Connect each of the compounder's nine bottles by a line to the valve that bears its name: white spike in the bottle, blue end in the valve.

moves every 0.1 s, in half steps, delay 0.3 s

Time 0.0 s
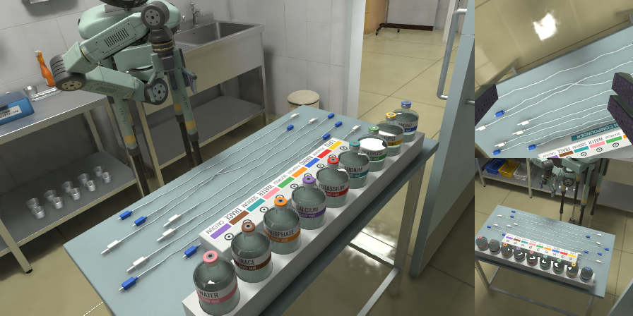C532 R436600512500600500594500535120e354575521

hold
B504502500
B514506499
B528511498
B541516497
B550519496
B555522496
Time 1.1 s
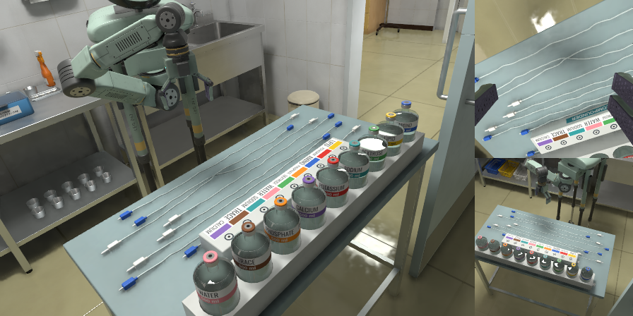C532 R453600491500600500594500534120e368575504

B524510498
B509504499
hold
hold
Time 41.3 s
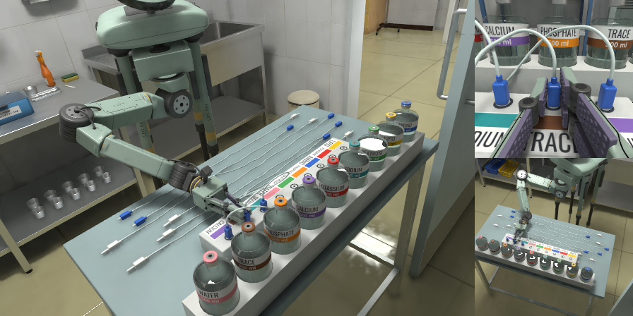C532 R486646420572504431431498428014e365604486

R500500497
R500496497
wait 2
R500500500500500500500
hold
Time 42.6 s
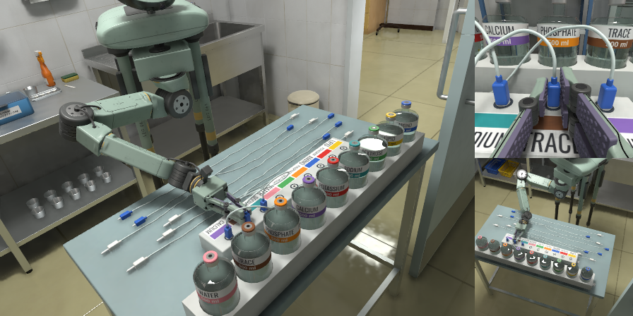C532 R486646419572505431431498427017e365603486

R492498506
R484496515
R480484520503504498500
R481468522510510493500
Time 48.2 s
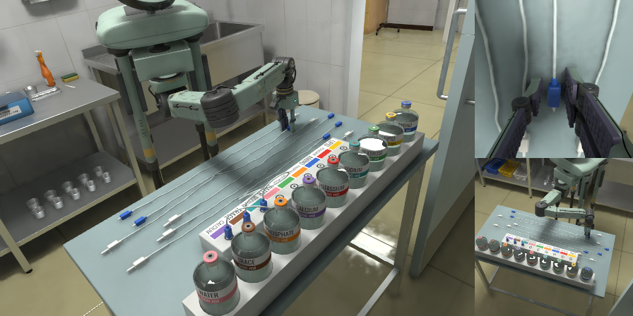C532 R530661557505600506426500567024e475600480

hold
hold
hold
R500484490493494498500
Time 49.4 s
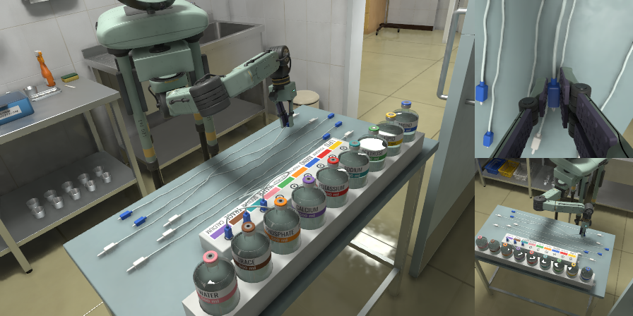C532 R528649543511598485415517550014e470591479

R498448406468480494500
R499450407467482493500
R502450405467482493500e450506481
R504452406465482494500e454512480
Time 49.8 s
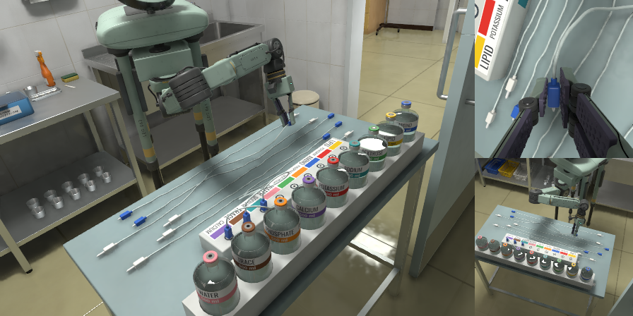C532 R528638524520592466410531530014e458583477

R505454405465484494500e449500486
R506456412465484494500e448484498
R508460415465484497500e449488496
R509468420463484498500e463512488
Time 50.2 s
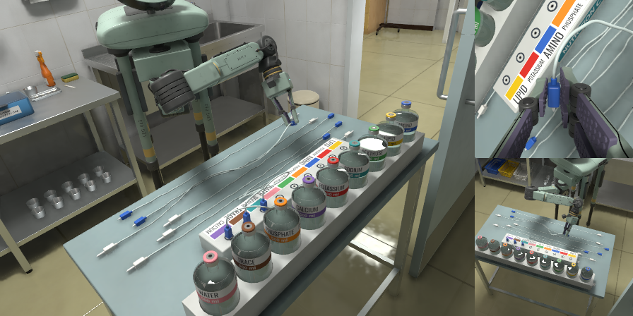C532 R528626501531579447409541507014e443582472

R510474424463486498500e469520486
R509480433464486500500e470508493
R510484437464486500500e473514491
R510492444466486501500e477526487
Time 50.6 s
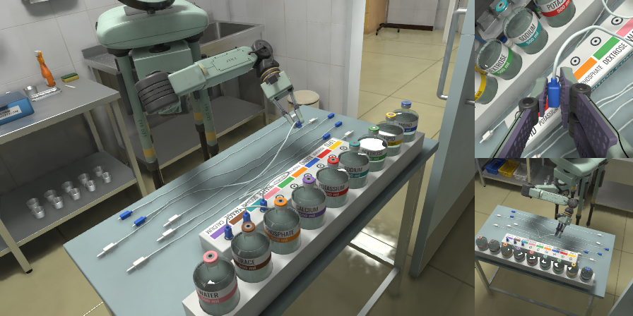C532 R530619486539564434410542488014e436581471

R511502449464486502500e480522490
R509508455462486504500e483530488
R509514463465486504500e485530487
R507526467466486506500e485516494
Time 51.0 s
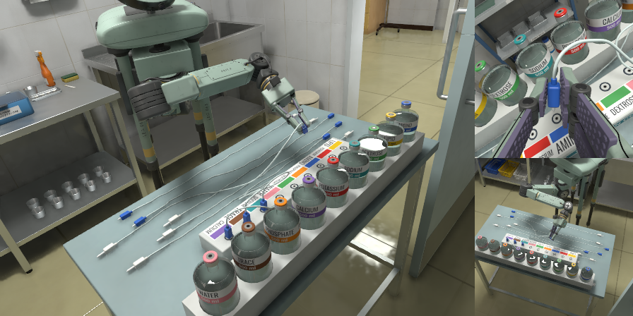C532 R532617473545546424412535469014e430585469

R505534474465486507500e488508497
R501546482465486507500e491534489
R500558490468486507500e493546485
R496564498472488506500e499536488
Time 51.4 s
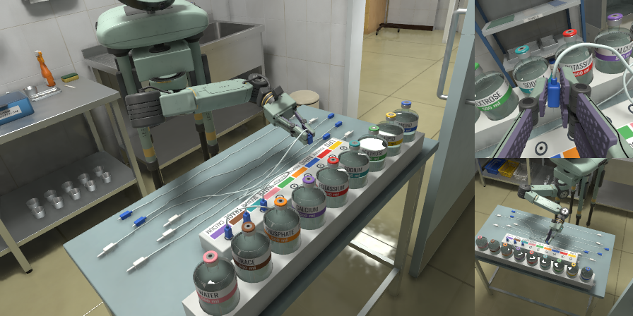C532 R534621465552527419415521452014e427590467

R492566506476488506500
R492556509484492505500
R492542506491496505500
R495524504497498502500
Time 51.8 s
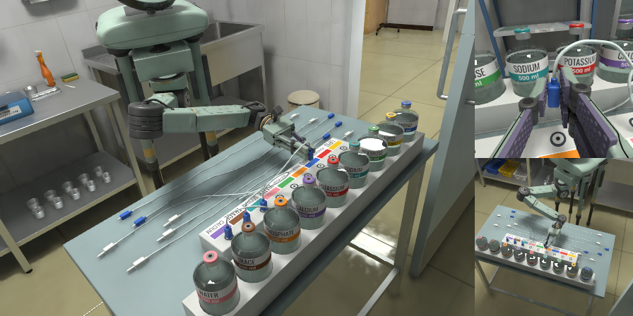C532 R533635463560510421420504440014e426598464

hold
hold
hold
R500502500
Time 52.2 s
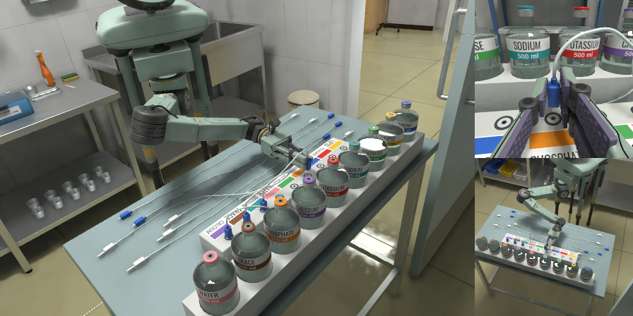C532 R532641464562508422421500438014e427601464

R500506500
R500510500
R500512500
R500512500
R500510500
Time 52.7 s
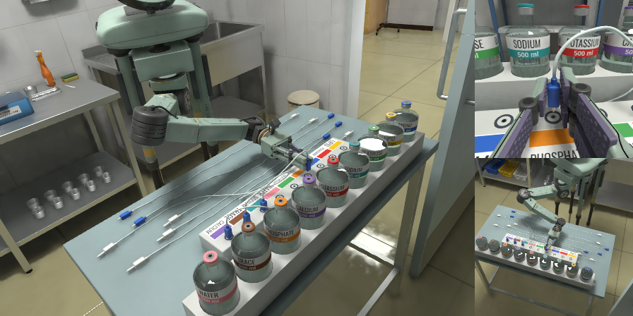C532 R532642464561508422421500438014e427601464

R500510500
R500510500
R500512500
R500514500
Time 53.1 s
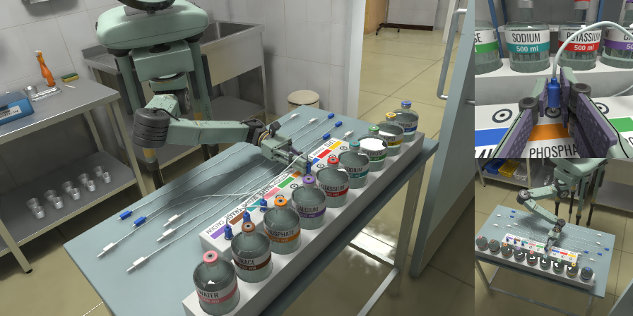C532 R532644464561508422421500438014e428603463

R500516500
R500518500
R500520500
R502522499
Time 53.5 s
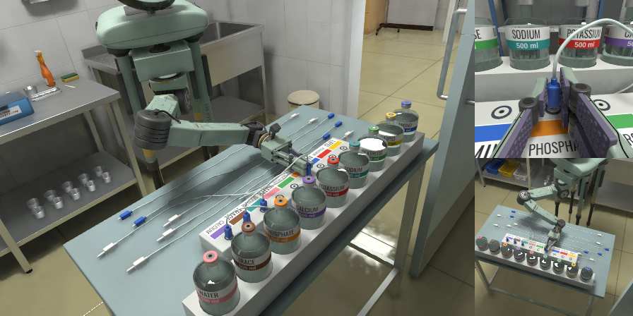C532 R532645464562507421421500438014e428604463

R502522499
R502524499
R500530497
R502504499501500502500
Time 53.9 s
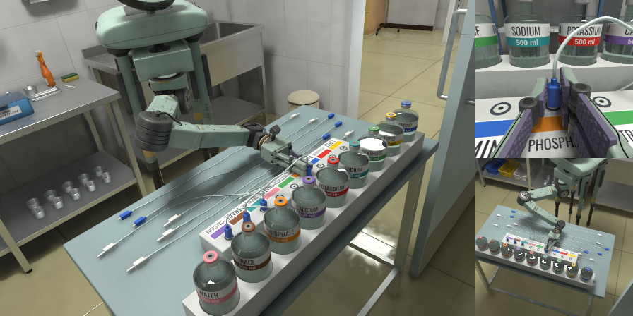C532 R532646464561506421421500438014e429605463

R502504499505500504500
hold
hold
hold
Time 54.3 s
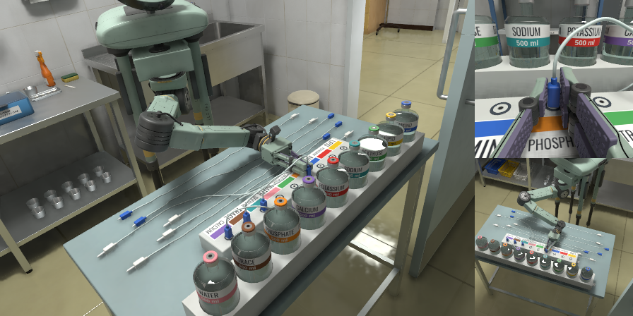C532 R532647464561506421421499439014e429605463

hold
R500500500
R500496500504498502500
hold
hold
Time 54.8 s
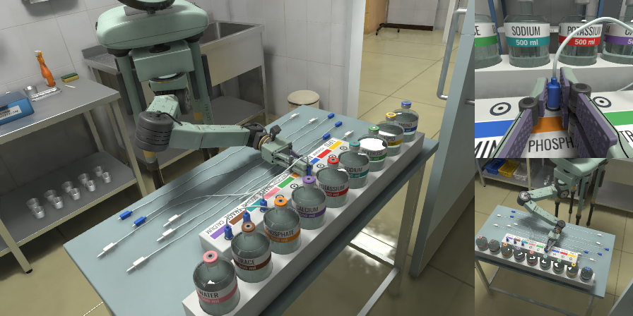C532 R532646464561506421421499439014e429605463

hold
R500500500
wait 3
R500500500500500500512
hold
hold
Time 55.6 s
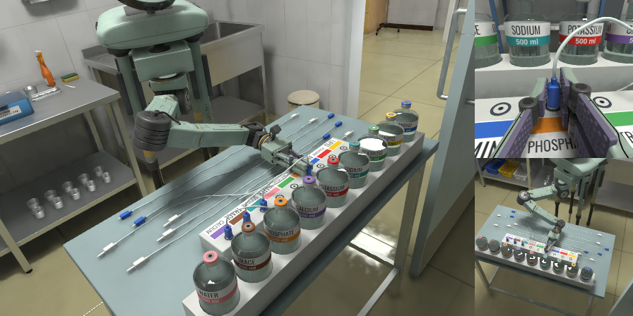C532 R532646464562508422422500438014e428605463

hold
R496500505
R488498514
R484494522502502499500
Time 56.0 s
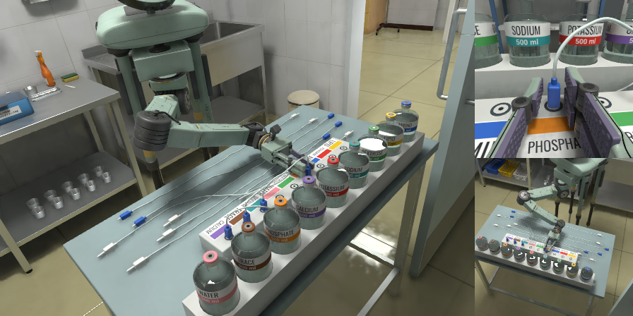C532 R532646464562508422422500438026e428605463

R484484525510504500500
R490474526520506500500
R492466529529510498500
R497464535536510498500
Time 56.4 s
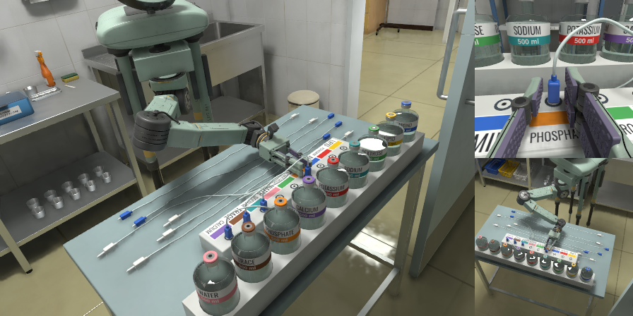C532 R530646467562508422421500438026e428605463

R505462539538510501500
R509464538538510501500
R513466540537510499500e537502502
R516468543537510502500e540476507
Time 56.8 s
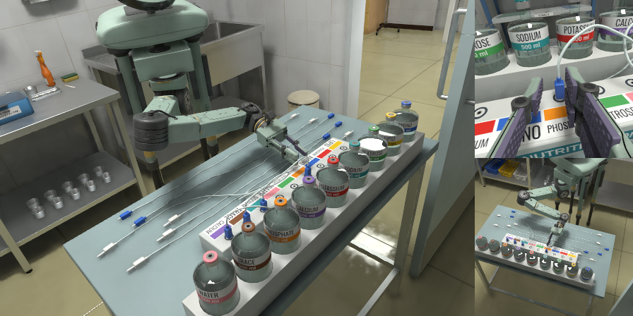C532 R529639473557523421418513444026e428605463

R518470547537510502500e542448515
R521472550537512502500e541434521
R523476553535514503500e545434526
R527478558535514503500e554458524
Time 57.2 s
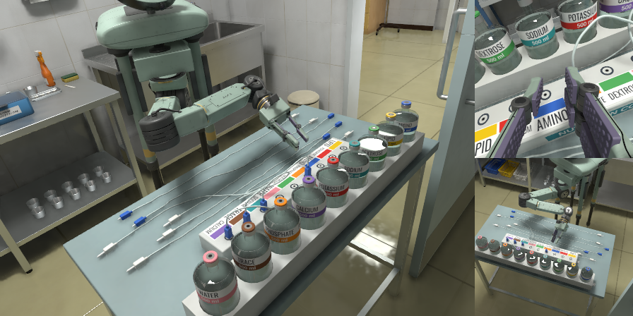C532 R531632482551545427414526456026e435604464

R530482562535514503500e567488521
R534488567535516506500e572488525
R538492572535518506500e571470536
R539496576532520506500e572472541
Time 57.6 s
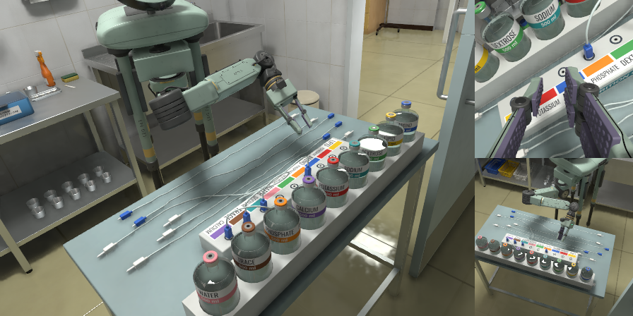C532 R536626493544564437410534472026e445592468

R541504582529522505500e581490543
R543512585529524505500e585506545
R543516588528526506500e585512548
R544520593528526506500e584516554
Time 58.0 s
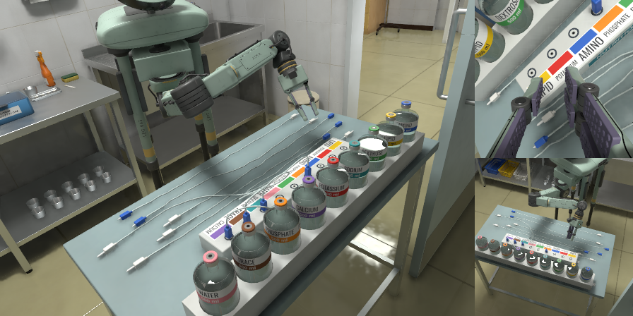C532 R545624511532582452406534496026e465588478

R544526593528526506500e568494559
R544530593526528505500e557492557
R541530592525528503500e560508558
R541534592525528503500e562530554
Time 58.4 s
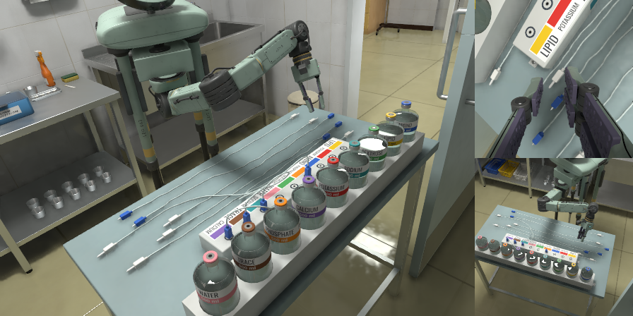C532 R553627528521591463406529518026e479590486

R541538589526528505500e555532551
R538540589527528502500
R537542588527528502500
R534542577524528502500
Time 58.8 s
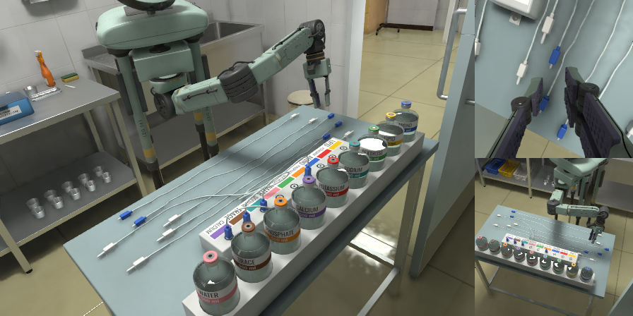C532 R561634547510597477411519542026e492591499

R529538564523524500500
R519534548519518498500
R513530530514514499500
R508522517509508498500
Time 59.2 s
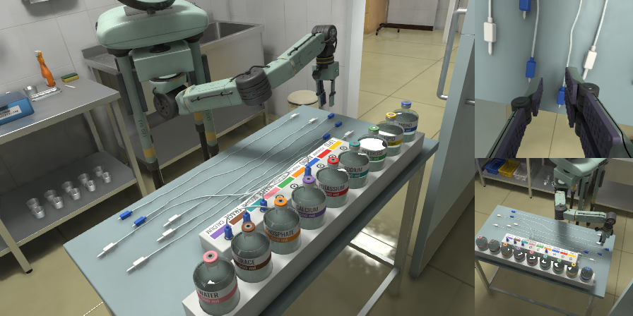C532 R569643566504600494422507562026e501599509

R503510508506504498500
hold
hold
hold
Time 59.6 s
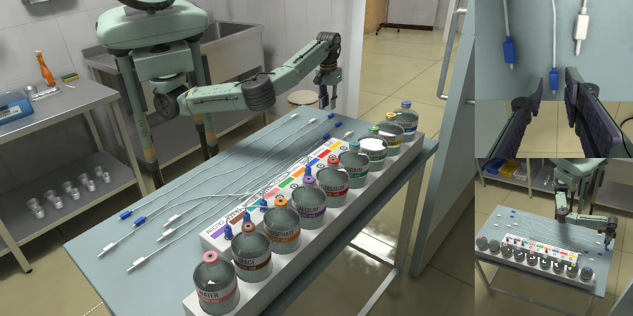C532 R573649573504600504429500571026e504605511

R503526500e502508499
R506550501e499516496
R506556501499498498500
R504542502
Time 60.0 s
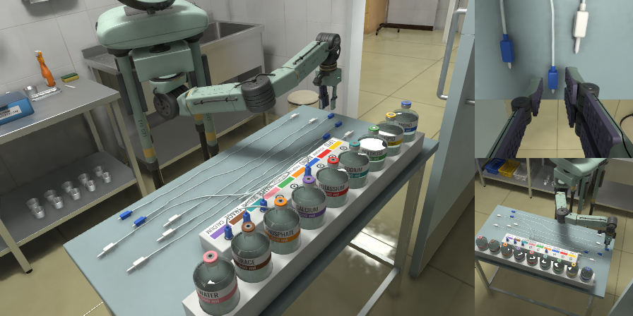C532 R573649573505600506430500571026e504605510

R501524502
R498516501
R500506500
hold
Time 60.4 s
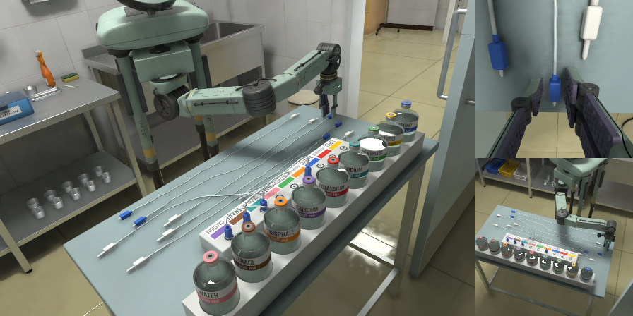C532 R574660574506600505429500571026e504610510

R500500500500500500474
R500500500
hold
hold
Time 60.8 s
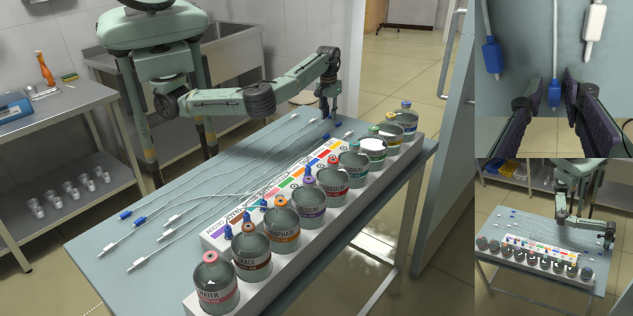C532 R574661574506600505429500571026e504610510

hold
hold
hold
hold
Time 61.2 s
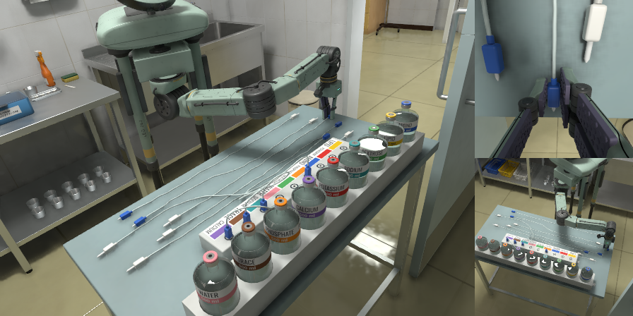C532 R573661574506600505429500571014e504611510

hold
hold
R498482491494494499500
R497462480488488497500
R491442459479482496500
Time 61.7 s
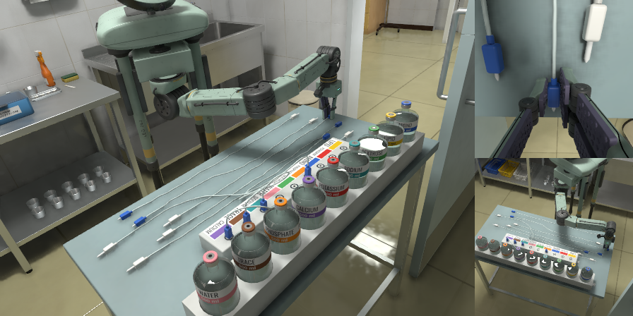C532 R573661574506600505429500571014e504611510

R488436441474478495500e483446488
R487434427472476494500e470440475
R483438419472474494500
R481442416470474493500
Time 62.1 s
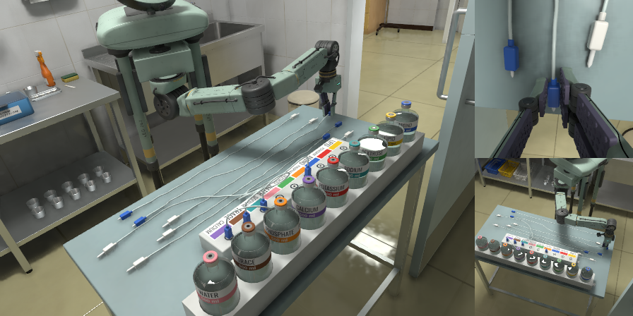C532 R572652568508600495423510563014e502603508

R478444416470476493500
R477448414471476495500
R477452414471476495500e449460461
R475458416471476495500e445458462
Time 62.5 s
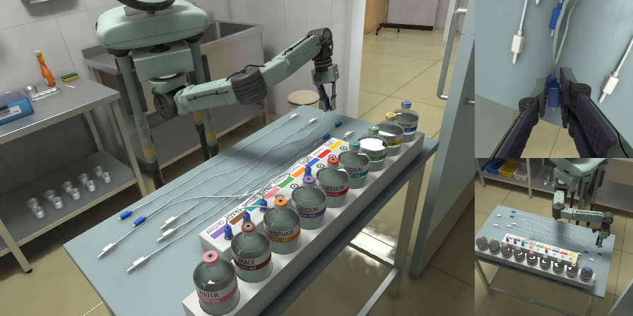C532 R569641553515597479414523546014e496594503

R472462418469478496500e441462462
R471468416468478497500e439468464
R472474418468478497500e438472465
R472480421469480499500e442484464
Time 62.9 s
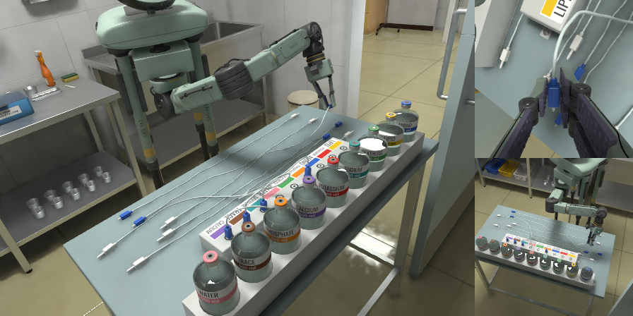C532 R564630535525589463409535524014e485586494

R471486424469480499500e450508458
R472492428466482498500e449510461
R471498429466482498500e446500469
R471504436464484500500e452512467
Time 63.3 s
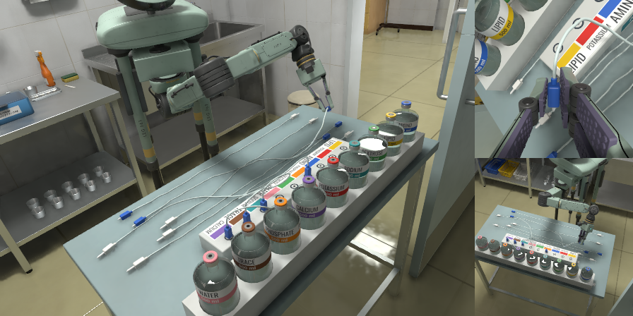C532 R558625517534578448408540500014e472580486

R472508441466484501500e454518467
R474516444466484501500e456510476
R476518446466486501500e456512476
R477522450463486501500e464524477
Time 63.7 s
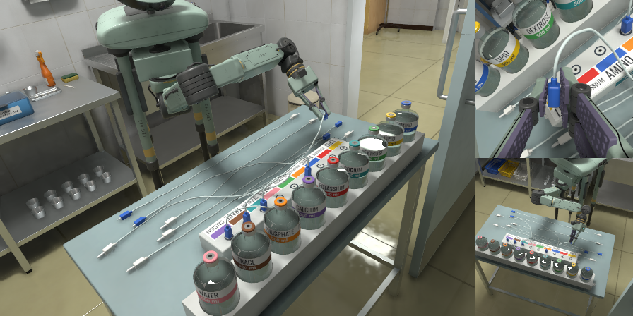C532 R552624503543563436410538477014e461582479

R479526453463488501500e468516482
R481528456464488502500e472510486
R484530459464488502500e477524483
R486534463464486502500e478524484
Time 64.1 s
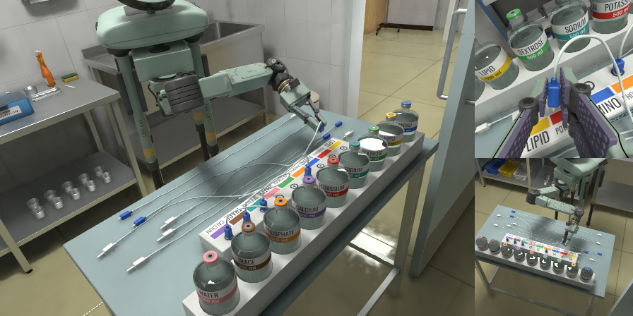C532 R547628491551545427414529458014e452586473

R490536465466488501500e484514489
R495530471468488502500e487516490
R499526476473490501500e489532486
R503520480480492500500
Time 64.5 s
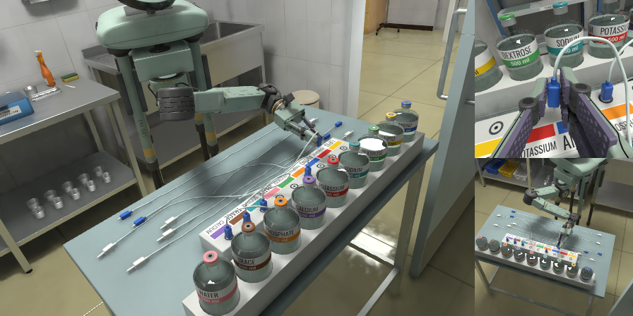C532 R543634482557525422418515444014e447590470

R506512485487494500500
R504506492493496500500
R502502496
hold
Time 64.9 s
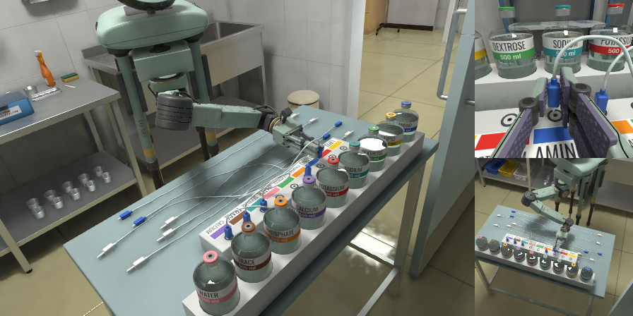C532 R543640477563510423423502437014e445595468

hold
R500500500
R500504500
R500510500
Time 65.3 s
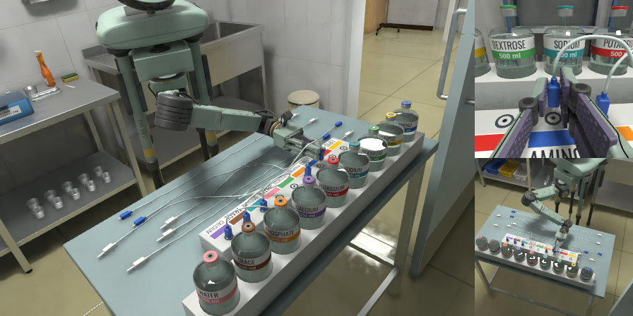C532 R544641475564508424424500435014e445595468

R500512500
R500512500
R500512500
R500512500
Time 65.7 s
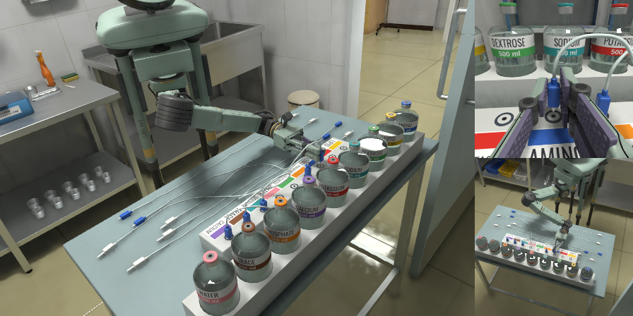C532 R544642475564508424424500435014e445595468

R500510500
R500510500
R500512500
R500514500
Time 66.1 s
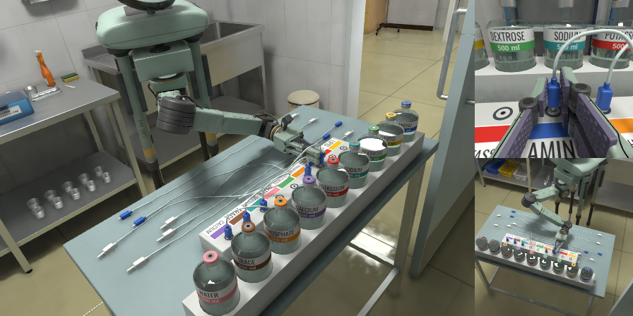C532 R544644475564508424424500435014e446597467

R500516500
R500518500
R500520500
R500520500
